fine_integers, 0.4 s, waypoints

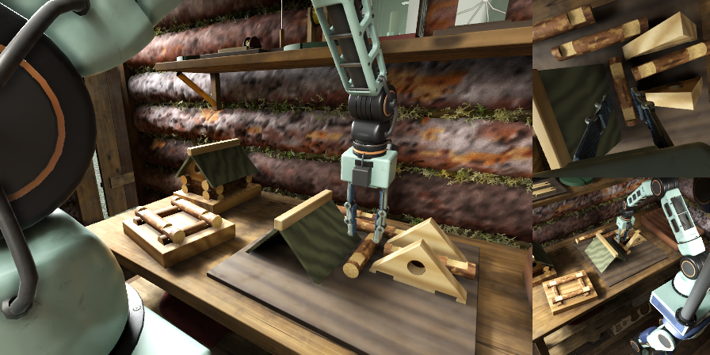R 609 -60 88, 14 0 -99, -2 -100 -1, 44. Base. Camera 3 -214 391, 78 55 -29, 57 -82 -1
60929,-5991,8796,-31277,360,-2227,4418,0,0,0

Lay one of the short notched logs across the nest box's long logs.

61663,-6220,4058,-31298,480,-2260,4418,-19,-14,4
